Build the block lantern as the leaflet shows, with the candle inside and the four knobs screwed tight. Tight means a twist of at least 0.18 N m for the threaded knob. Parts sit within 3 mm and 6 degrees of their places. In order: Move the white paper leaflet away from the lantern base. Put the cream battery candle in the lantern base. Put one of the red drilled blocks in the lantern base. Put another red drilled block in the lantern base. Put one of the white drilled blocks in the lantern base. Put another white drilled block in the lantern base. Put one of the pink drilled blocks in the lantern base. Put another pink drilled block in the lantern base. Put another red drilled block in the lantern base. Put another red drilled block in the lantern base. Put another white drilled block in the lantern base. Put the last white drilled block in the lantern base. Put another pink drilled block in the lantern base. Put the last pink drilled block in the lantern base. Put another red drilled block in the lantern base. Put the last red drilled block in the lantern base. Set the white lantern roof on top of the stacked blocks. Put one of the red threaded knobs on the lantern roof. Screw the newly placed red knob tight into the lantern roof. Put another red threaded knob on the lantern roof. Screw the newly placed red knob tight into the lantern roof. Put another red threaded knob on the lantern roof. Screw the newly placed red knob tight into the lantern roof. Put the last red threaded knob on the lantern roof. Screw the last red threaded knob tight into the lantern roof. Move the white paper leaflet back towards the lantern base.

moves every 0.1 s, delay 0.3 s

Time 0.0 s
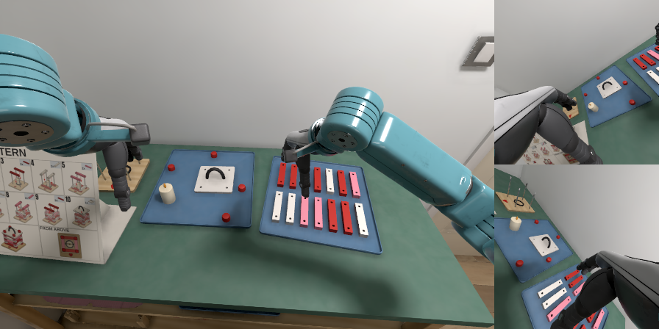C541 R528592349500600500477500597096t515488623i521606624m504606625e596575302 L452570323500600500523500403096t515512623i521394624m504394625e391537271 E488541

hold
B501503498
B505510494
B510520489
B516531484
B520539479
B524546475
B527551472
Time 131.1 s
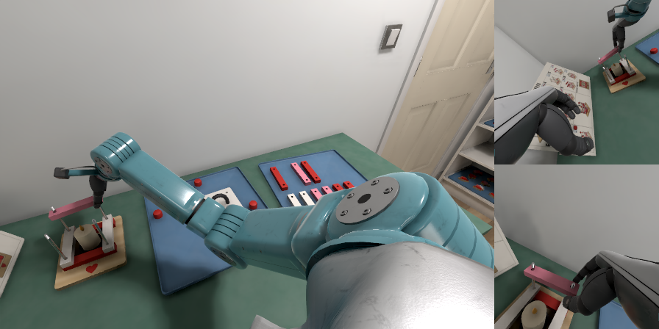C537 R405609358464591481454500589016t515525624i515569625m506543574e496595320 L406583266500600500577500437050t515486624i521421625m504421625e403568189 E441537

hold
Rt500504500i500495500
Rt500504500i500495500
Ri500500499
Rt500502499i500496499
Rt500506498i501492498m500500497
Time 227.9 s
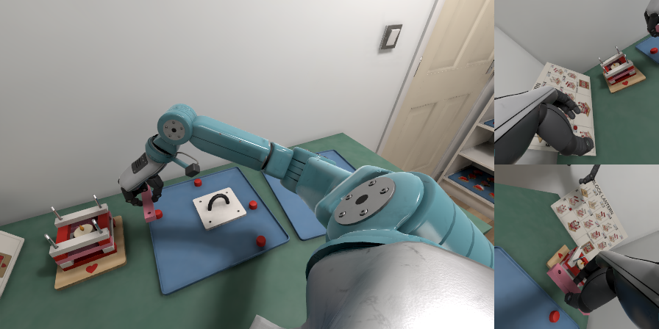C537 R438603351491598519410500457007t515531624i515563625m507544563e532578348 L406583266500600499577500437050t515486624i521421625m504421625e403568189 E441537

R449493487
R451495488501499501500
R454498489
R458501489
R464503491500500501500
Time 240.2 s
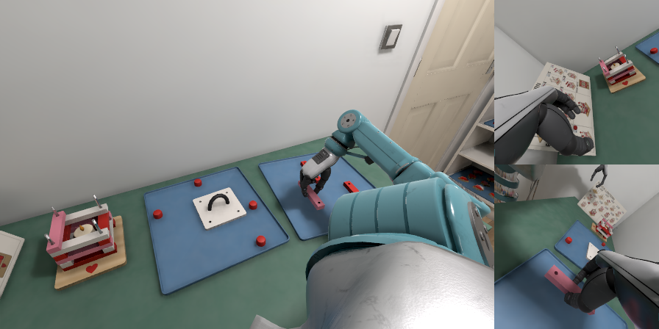C537 R545622380501600500405501467008t515531624i516563625m507545563e586576324 L405583266500600499577500437050t515486624i521421625m504421625e403568189 E441537

R449489490
R449488490500498501500
R448488490
R448489490500498501500e485486522
R448489489
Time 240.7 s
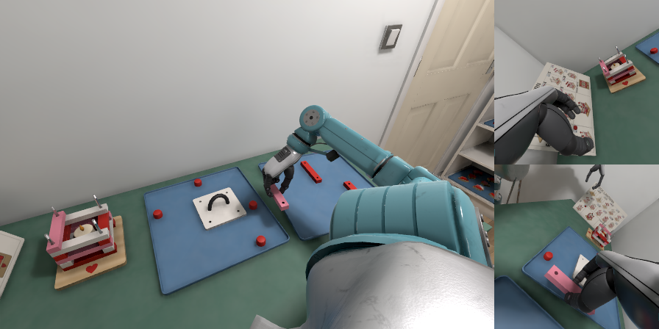C537 R521617374501600500406501465008t516531624i515563625m507545563e581577328 L405583266500600500577500437050t515486624i521421625m504421625e403568189 E441537

R448489489500498501500
R448489490
R453491491500499501500
R458492493500499501500e471494517
R458492493500499501500e465515510
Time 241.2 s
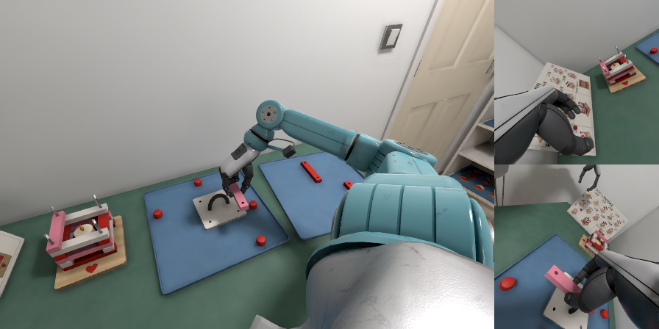C537 R491610367501600500408501461008t516531624i515563625m507545563e572569340 L406583266500600500577500437050t515486624i521421625m504421625e403568189 E441537

R453491492500499501500
R449490490500498501500
R448490490
R448490489500498501500
R448490489
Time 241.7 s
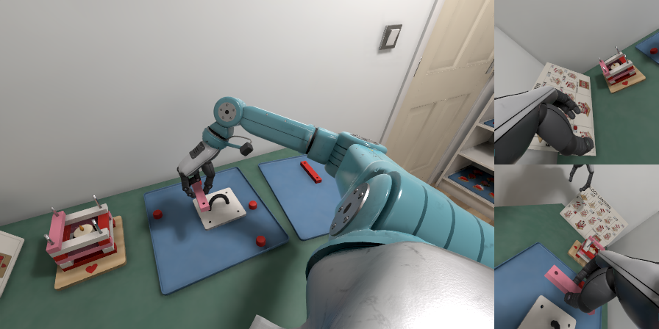C537 R467606362501600499409500459008t516531624i515563625m507545563e554569348 L405583266500600499577500437050t515486624i521421625m504421625e403568189 E441537

R448490489501498500500
R449490489
R450492489501499501500
R453494490500499501500
R456497491
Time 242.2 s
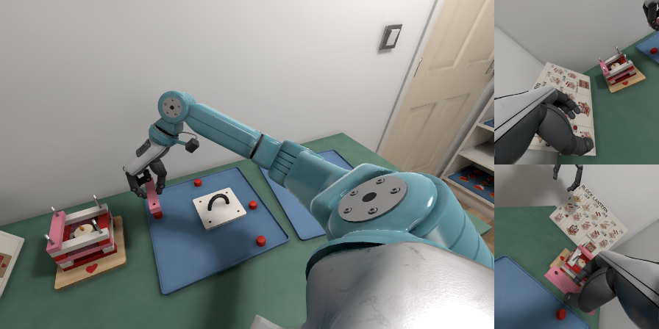C537 R439601356501600499410500456008t516531624i515563625m507545563e526575349 L405583266500600499577500437050t515486624i521421625m504421625e403568189 E441537

R460500492
R465503492
R471503494501499501500
R479503496
R490501498
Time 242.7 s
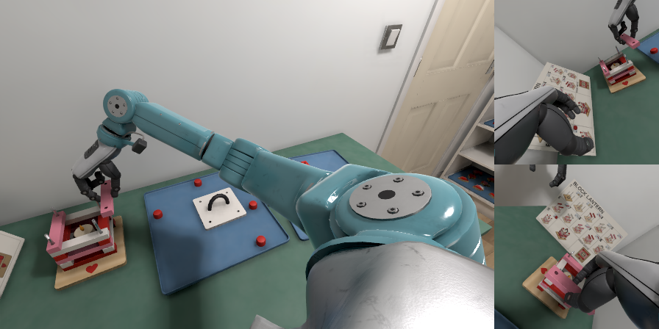C537 R416599350501600499411500454008t516531624i515563625m507545563e501571343 L405583266500600499577500437050t515486624i521421625m504421625e403568189 E441537

hold
hold
hold
hold
hold
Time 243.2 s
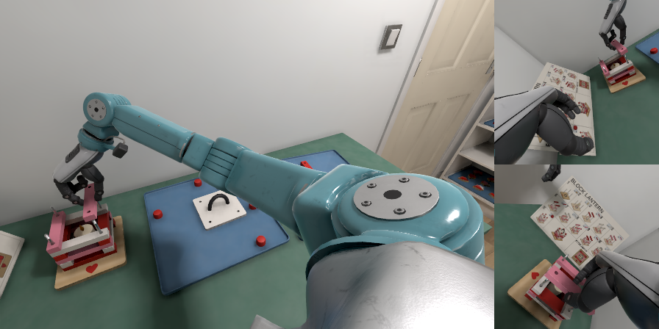C537 R409600349500600500411500454008t516531624i515563625m507545563e493568339 L405583266500600500577500437050t515486624i521421625m504421625e403568189 E441537

hold
R500504500
R500507499499500501500
R500508499
R500507500
R500507500
R500506500
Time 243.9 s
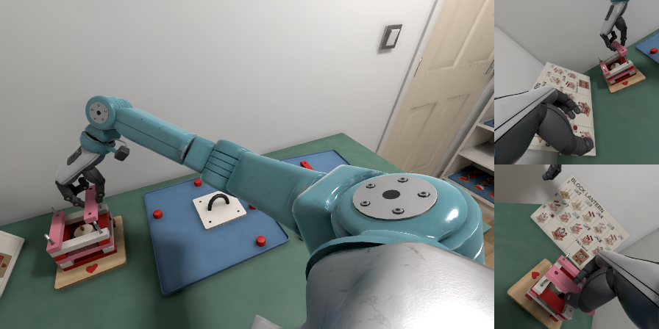C537 R409601349499600499411499454008t516531624i515563625m507545563e493569339 L405583266500600500577500437050t515486624i521421625m504421625e403568189 E441537

hold
hold
R500500500
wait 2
R500509500
R500517500
R500521500
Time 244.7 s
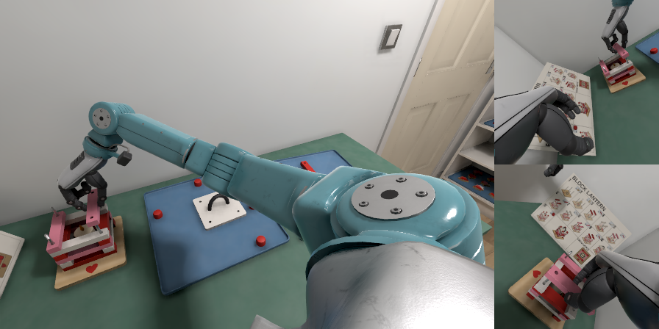C537 R409604349499600499411499454008t516531624i515563625m507545563e494570339 L405583266500600500577500437050t515486624i521421625m504421625e403568189 E441537

R500519500
R500514499
R500509499t501510497i502489496
R500504500t500503499i500496499
Rt500499500i500501500
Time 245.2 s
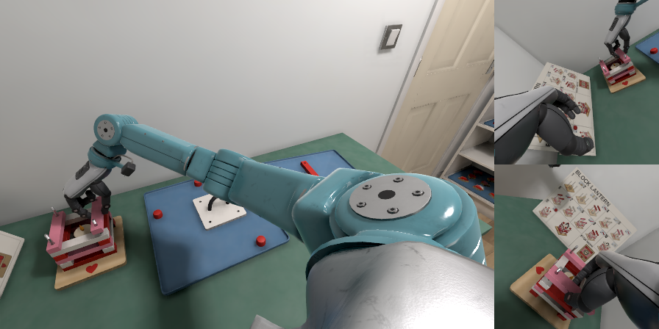C537 R409612349499600499411499454008t516531624i515563625m507545563e494573337 L405583266500600500577500437050t515486624i521421625m504421625e403568189 E441537

R500500500t500499500i500501500
Rt500499500i500502500
Rt500498500i500502500
Rt500497500i500503500
Ri500502500
Rt500499500i500502500m500499504
Rt500499500m500499506
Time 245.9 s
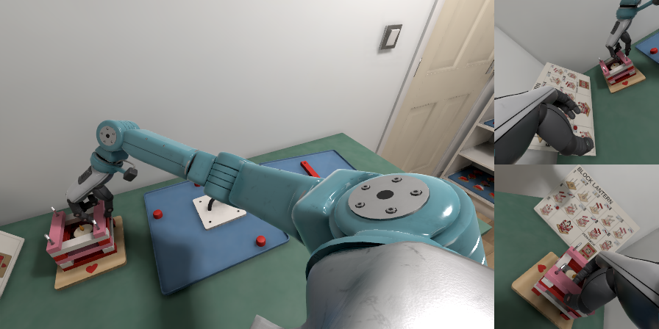C537 R409614348499600499411499454011t516529624i515565626m507545563e494574337 L405583266500600500577500437050t515486624i521421625m504421625e403568189 E441537

hold
Rm499500506
Rm499500505
Rm499500505
Rm500500502
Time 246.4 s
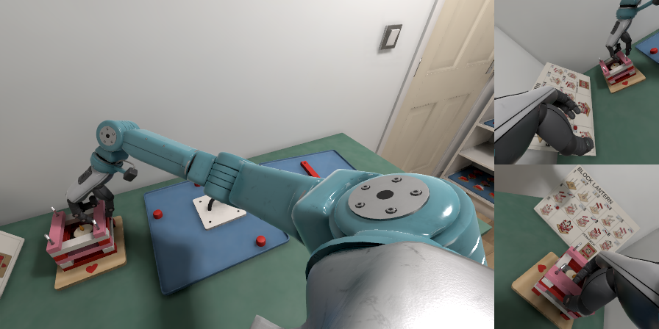C537 R409614348499600499411499454014t515526624i515568626m507544567e494574337 L405583266500600500577500437050t515486624i521421625m504421625e403568189 E441537

R500498500m500500502
R500487500
R501474501500501500500
R503464501500502500500
R508463502500504500500
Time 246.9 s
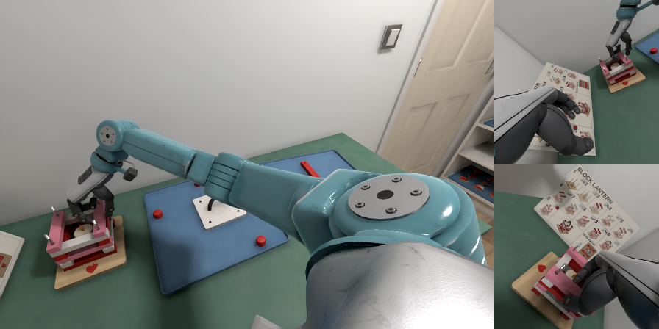C537 R409614348499600499411499454015t515526624i515568626m506544573e494574337 L405583266500600500577500437050t515486624i521421625m504421625e403568189 E441537

R524476506499513500500
R542493510498522500500
R552504512498526500500
R552507512498527500500
R551508512497527500500e564506509
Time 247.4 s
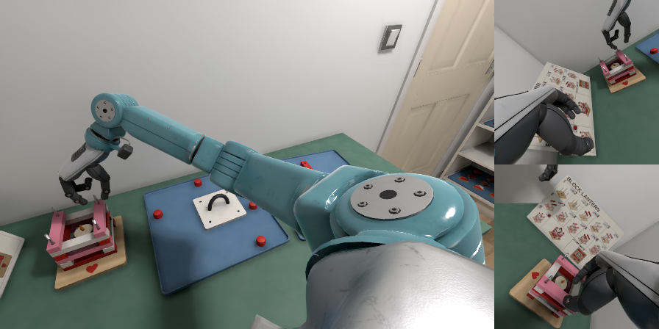C537 R413599350499600499407498462015t515526624i515568626m506543574e500572342 L405583266500600500577500437050t515486624i521421625m504421625e403568189 E441537

R552508512497527501500
R552508512498527500500
R552507511498527500500
R551507511497527500500
R551507512498527500500
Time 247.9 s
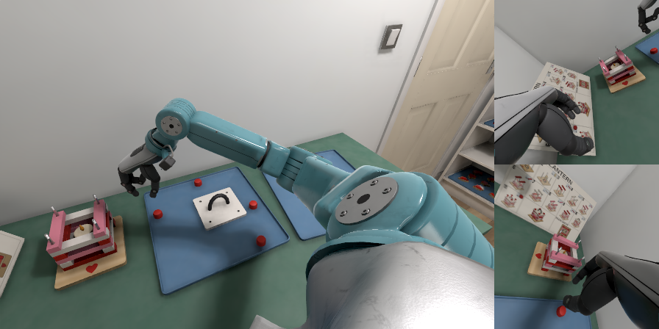C537 R441602356496600497401497511015t515526624i515568626m506543574e534578348 L406583266500600500577500437050t515486624i521421625m504421625e403568189 E441537

R546507511498524500500
R539506508498521500500e536487489
R538507507498520500500e528511481
R544509509499523500500
R551510511499526500500
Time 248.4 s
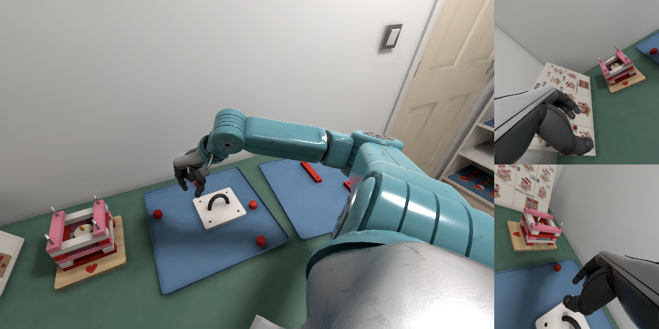C537 R465605362494600496415497553015t515526624i515568626m506543574e563565347 L406583266500600500577500437050t515486624i521421625m504421625e403568189 E441537

R554510512499528500500
R554510512498528500500
R554510512499528500500
R554511511499528500500
R553511510499528501500
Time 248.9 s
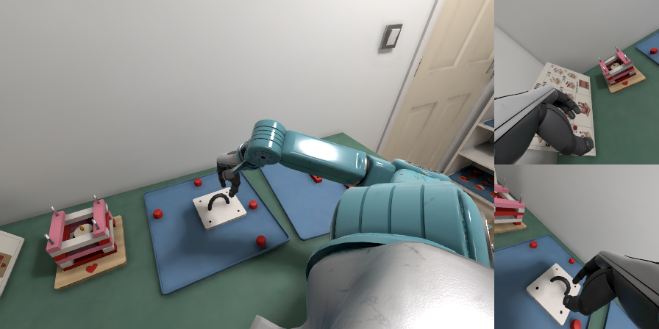C537 R490608368489599498448496586015t515526624i515568626m506543574e578577331 L406583266500600500577500437050t515486624i521421625m504421625e403568189 E441537

R553511510499528501500e511511469
R553512510499528500500
R553512511499528500500
R552512511499528501500
R552511510500527501500
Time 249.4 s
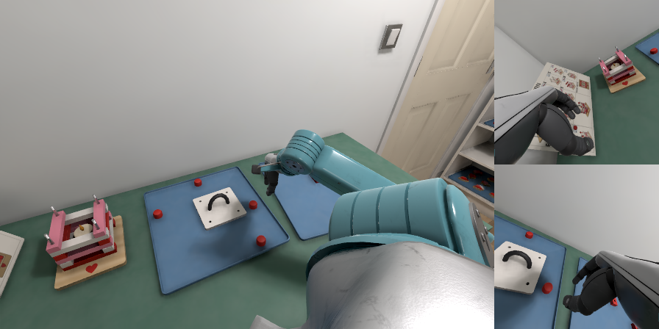C537 R518612375486599503496497600015t515526624i515568626m506543574e587586313 L406583266500600500577500437050t515486624i521421625m504421625e403568189 E441537

R552512510500527501500
R551512510500528501500e499506488
R550511510500528501500
R551510510501527501500
R551510510501527501500
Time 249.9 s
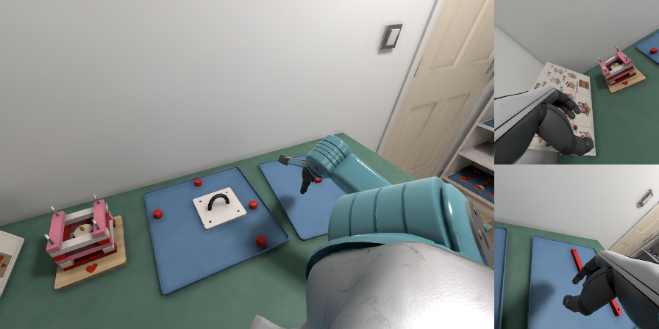C537 R546617382487599509545497589015t515526624i515568626m506543574e588591302 L406583266500600500577500437050t515486624i521421625m504421625e403568189 E441537

R550511510500527501500
R550511511500527502500e495502509
R547509510501525501500
R537508507501520501500
R524506505500514500500
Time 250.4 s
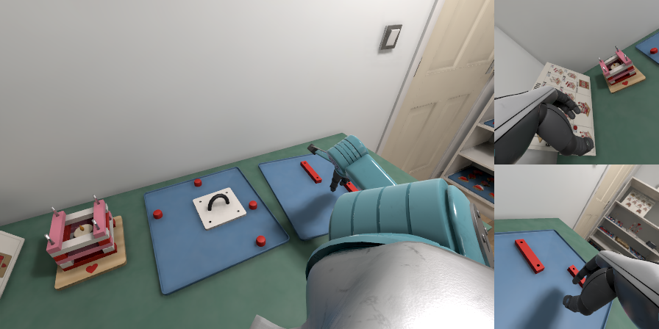C537 R573623388490598516582499557015t515526624i515568626m506543574e585594300 L405583266500600500577500437050t515486624i521421625m504421625e403568189 E441537

R512503503500507500500
hold
hold
hold
hold
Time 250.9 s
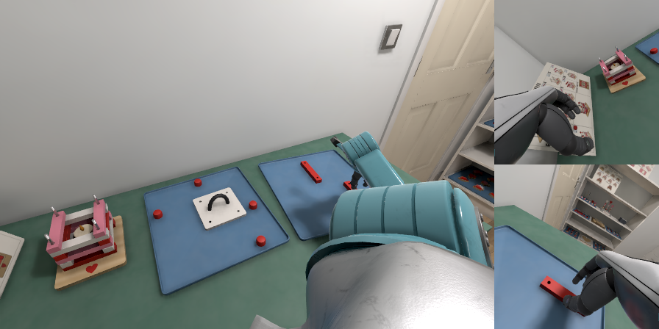C537 R590626392494598520596500528015t515526624i515568626m506543574e583594305 L405583266500600500577500437050t515486624i521421625m504421625e403568189 E441537

R500510500
R500520501500499500500
R500522501
R500517500
R500510500
R500504500
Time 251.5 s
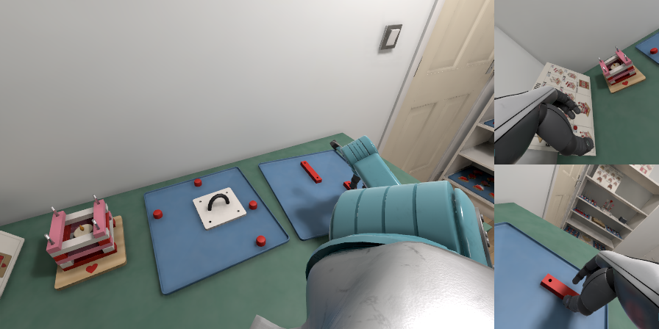C537 R590630392494598520596500529015t515526624i515568626m506543574e583595304 L405583266500600500577500437050t515486624i521421625m504421625e403568189 E441537

hold
Rt500501501i500497500
Rt500504501i500495500
Rt500504500i500494500
Rt500506500i500494500
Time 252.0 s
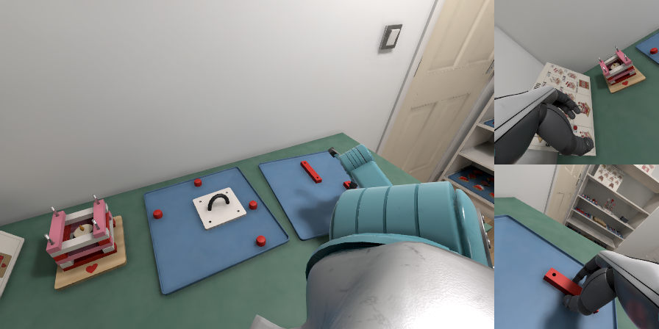C537 R590635392494598520596500529015t515526624i515568626m506543574e581597303 L405583266500600500577500437050t515486624i521421625m504421625e403568189 E441537

Rt500506500i500495500
Rt500504499i500495499
Rt500510497i501490497m500500497
Rt501515495i502485494
Rt501515495m500500497
Rt501515495i502486495m500500497
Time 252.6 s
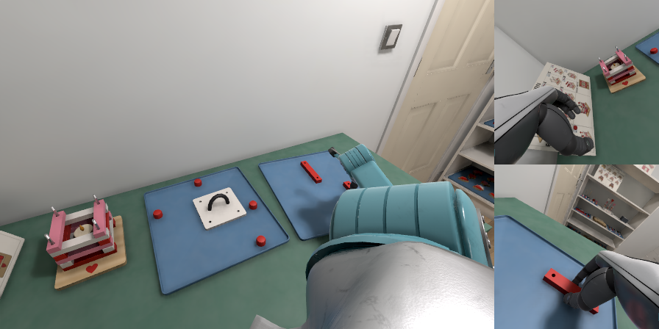C537 R590635392494598520596500529009t515530625i515563626m506544574e581597303 L405583266500600500577500437050t515486624i521421625m504421625e403568189 E441537

Rt501515495m500500497
Rm500500497
hold
Rm500500497
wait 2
R499487500m500500497e505495502
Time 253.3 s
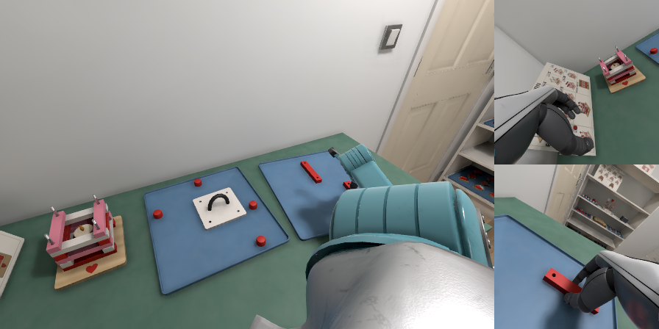C537 R590635392494598520596500529007t515531624i515562625m506544568e581597303 L405583266500600500577500437050t515486624i521421625m504421625e403568189 E441537

R495475499500498500500e508492503
R481472496500492500500
R465477494500486500500m500501498
R453484492500482500500
R448489491500480500500
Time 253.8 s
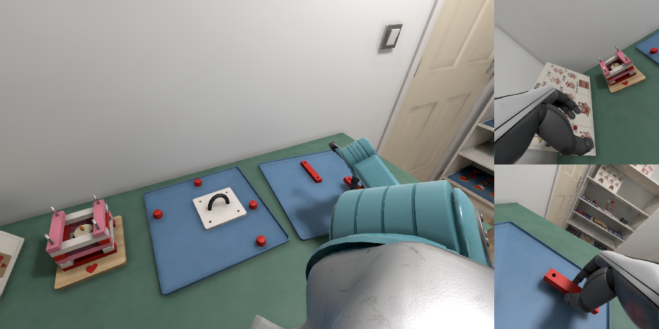C537 R589629392494598520595500530007t515531624i515562625m506544564e583595304 L406583266500600500577500437050t515486624i521421625m504421625e403568189 E441537

R447491490499479500500e501499499
R447491490499479500500e501497503
R446491490500478501500e500497506
R445491491500478501500
R445491491499479501500
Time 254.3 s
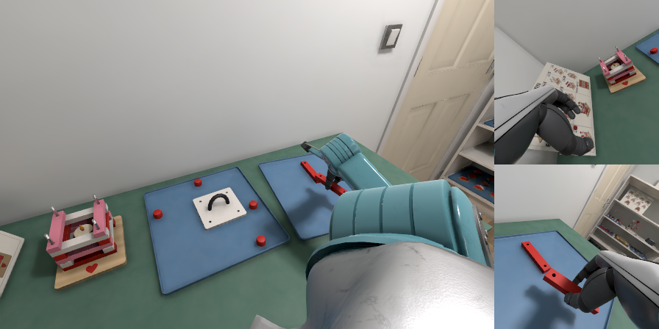C537 R562620387488598516579499562008t515531624i515562625m506545563e584595302 L406583266500600500577500437050t515486624i521421625m504421625e403568189 E441537

R446491491500480501500
R446491491500480500500
R446491491500480500500e491494524
R446491491499481501500e489493527
R446492491499482501500
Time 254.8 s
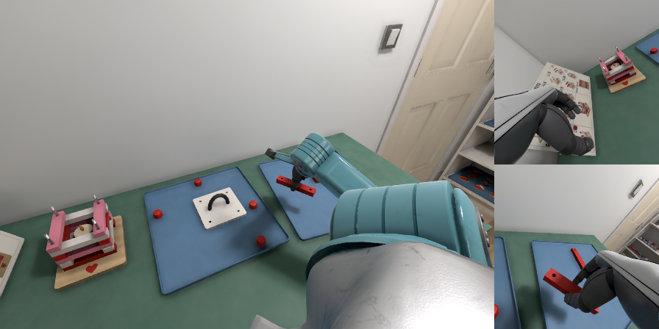C537 R533616381482598511550500587008t515531624i515562625m506545563e582594308 L406583266500600500577500437050t515486624i521421625m504421625e403568189 E441537

R446492491500483501500
R445491491500484501500
R445491490500485501500
R446491490500486501500
R446492491499486501500
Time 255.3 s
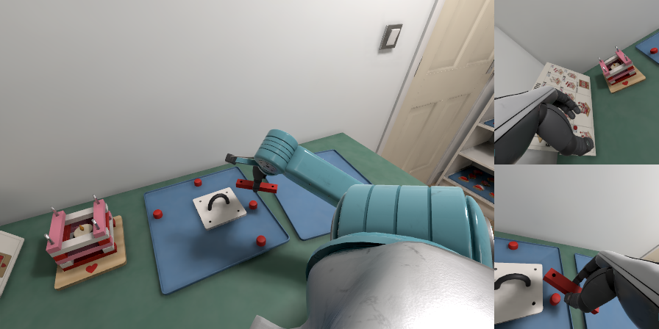C537 R507612376480598505522500598008t515531624i515562625m506545563e574591322 L406583266500600499577500437050t515486624i521421625m504421625e403568189 E441537

R445492491499487501500
R445492491500488501500
R445492491500488501500
R444492490500489501500
R444492490500490501500
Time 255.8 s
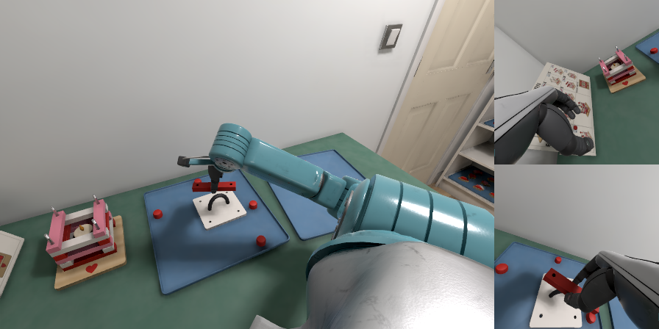C537 R479607370480598499496500600008t515531624i515562625m506545563e557588336 L406583266500600499577500437050t515486624i521421625m504421625e403568189 E441537

R444492490500490501500
R444492490500490501500
R444492490500491501500
R445492490500491501500
R445492490500491501500
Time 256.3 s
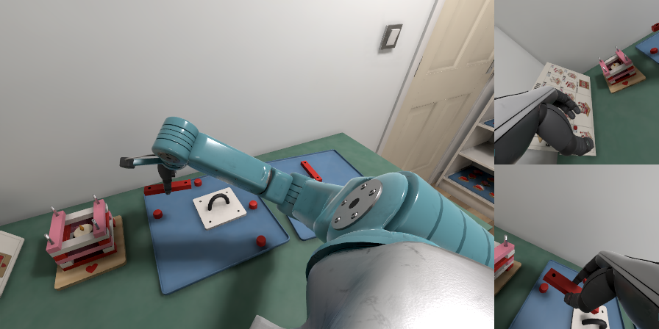C537 R447603364481598495474500597008t515531624i515562625m506545563e530589340 L406583266500600499577500437050t515486624i521421625m504421625e403568189 E441537

R445493490500491501500
R447494490500492501500
R450497491500494501500
R454500492500496501500
R459502492
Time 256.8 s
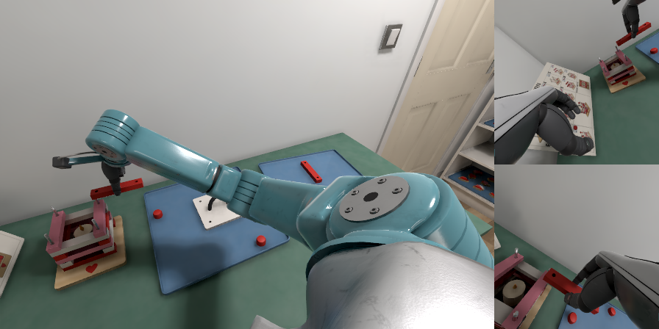C537 R418599358482598491459500591008t515531624i515562625m506545563e505585336 L406583266500600499577500437050t515486624i521421625m504421625e403568189 E441537

R466503493500499501500
R473503495
R484503497
hold
hold
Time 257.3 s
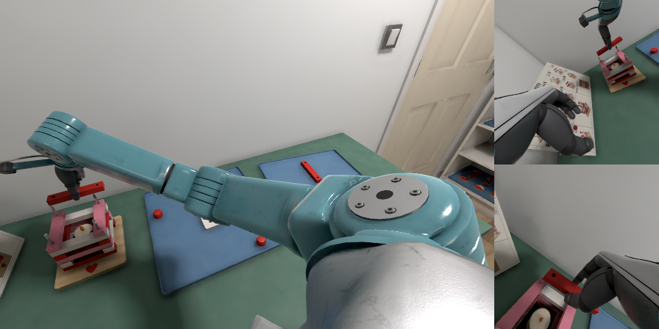C537 R397599354482598490454501589008t515531624i515562625m506545563e487577329 L406583266500600500577500437050t515486624i521421625m504421625e403568189 E441537

hold
hold
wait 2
R500503500
R499507499501501499500
R499508499
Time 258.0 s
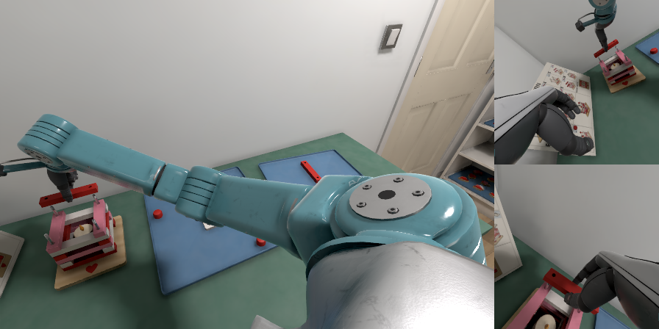C537 R394599354482598490454500589008t515531624i515562625m506545563e484575327 L406583266500600500577500437050t515486624i521421625m504421625e403568189 E441537

R500507499
R501506500
R500506500
hold
hold
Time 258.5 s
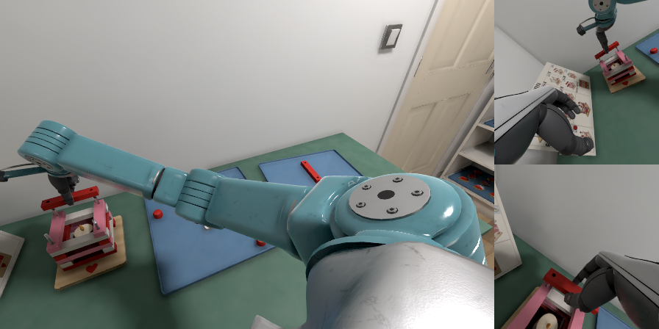C537 R394602353482598491455500589008t515531624i515562625m506545563e483576326 L406583266500600500577500437050t515486624i521421625m504421625e403568189 E441537

hold
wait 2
R500508500e503501502
R500516500
R501517501
R500511500t501511497i502489496
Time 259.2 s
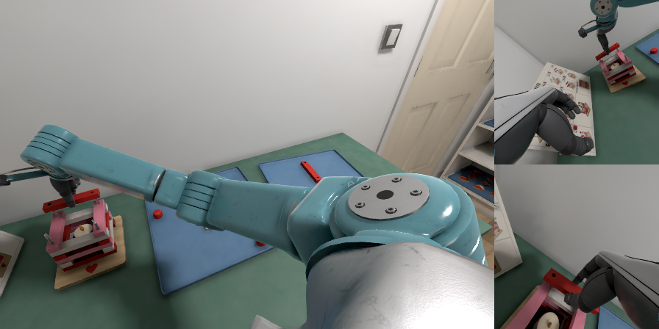C537 R394604353482598491455500589008t515531624i515562625m506545563e484577326 L406583266500600500577500437050t515486624i521421625m504421625e403568189 E441537

R500505500t500504499i500496499
Rt500499500i500501500
Rt500499500i500501500
R500500500t500498500i500502500
Rt500498500i500502500
